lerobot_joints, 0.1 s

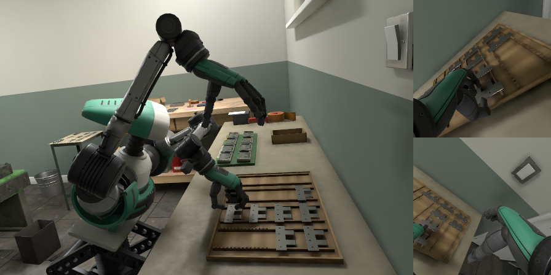R joints 162 49 -82 65 -90 108 -164, 554 -350 1174, -1 0 -100, 100 0 -1, 96, tips 15 -12 123, 21 106 124, 4 106 125, -13 107 122, -28 104 102. L joints 139 -7 -90 85 78 -89 91, 502 -194 876, -1 -1 -100, -100 2 1, 16, tips 17 -25 106, 17 -68 107, 6 -44 74, -10 -40 66, -21 -39 59. Torso joints 62. Base. Camera 622 -974 1304, -20 95 -25, 98 17 -13
{"right_j1.pos": 161.7, "right_j2.pos": 49.3, "right_j3.pos": -82.3, "right_j4.pos": 64.8, "right_j5.pos": -90.0, "right_j6.pos": 107.9, "right_j7.pos": -163.9, "right_grip.pos": 100, "right_thumb_x.pos": 15.0, "right_thumb_y.pos": -12.0, "right_thumb_z.pos": 123.1, "right_index_x.pos": 21.1, "right_index_y.pos": 105.6, "right_index_z.pos": 124.2, "right_middle_x.pos": 4.0, "right_middle_y.pos": 106.3, "right_middle_z.pos": 125.3, "right_ring_x.pos": -12.5, "right_ring_y.pos": 106.7, "right_ring_z.pos": 121.6, "right_little_x.pos": -28.1, "right_little_y.pos": 104.4, "right_little_z.pos": 102.2, "left_j1.pos": 138.7, "left_j2.pos": -7.4, "left_j3.pos": -90.3, "left_j4.pos": 84.6, "left_j5.pos": 78.4, "left_j6.pos": -89.0, "left_j7.pos": 91.2, "left_grip.pos": 16, "left_thumb_x.pos": 17.3, "left_thumb_y.pos": -25.5, "left_thumb_z.pos": 105.9, "left_index_x.pos": 17.1, "left_index_y.pos": -68.2, "left_index_z.pos": 107.4, "left_middle_x.pos": 6.2, "left_middle_y.pos": -43.8, "left_middle_z.pos": 74.0, "left_ring_x.pos": -9.9, "left_ring_y.pos": -40.2, "left_ring_z.pos": 65.9, "left_little_x.pos": -21.4, "left_little_y.pos": -39.5, "left_little_z.pos": 59.1, "t1.pos": 61.5, "forward.pos": 0.0, "left.pos": 0.0, "turn_left.pos": 0.0}

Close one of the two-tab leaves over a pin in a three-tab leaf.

{"right_j1.pos": 161.7, "right_j2.pos": 49.3, "right_j3.pos": -82.3, "right_j4.pos": 64.8, "right_j5.pos": -90.0, "right_j6.pos": 107.9, "right_j7.pos": -163.9, "right_grip.pos": 100, "right_thumb_x.pos": 14.9, "right_thumb_y.pos": -12.0, "right_thumb_z.pos": 123.1, "right_index_x.pos": 21.1, "right_index_y.pos": 105.6, "right_index_z.pos": 124.3, "right_middle_x.pos": 3.9, "right_middle_y.pos": 106.3, "right_middle_z.pos": 125.3, "right_ring_x.pos": -12.6, "right_ring_y.pos": 106.7, "right_ring_z.pos": 121.6, "right_little_x.pos": -28.2, "right_little_y.pos": 104.3, "right_little_z.pos": 102.2, "left_j1.pos": 137.8, "left_j2.pos": -7.5, "left_j3.pos": -91.1, "left_j4.pos": 85.2, "left_j5.pos": 77.5, "left_j6.pos": -88.4, "left_j7.pos": 92.0, "left_grip.pos": 16, "left_thumb_x.pos": 17.2, "left_thumb_y.pos": -25.3, "left_thumb_z.pos": 105.9, "left_index_x.pos": 17.0, "left_index_y.pos": -68.2, "left_index_z.pos": 107.3, "left_middle_x.pos": 5.8, "left_middle_y.pos": -43.3, "left_middle_z.pos": 73.3, "left_ring_x.pos": -10.0, "left_ring_y.pos": -40.1, "left_ring_z.pos": 65.1, "left_little_x.pos": -21.2, "left_little_y.pos": -39.4, "left_little_z.pos": 59.1, "t1.pos": 61.5, "forward.pos": 0.0, "left.pos": -0.1, "turn_left.pos": 0.0}
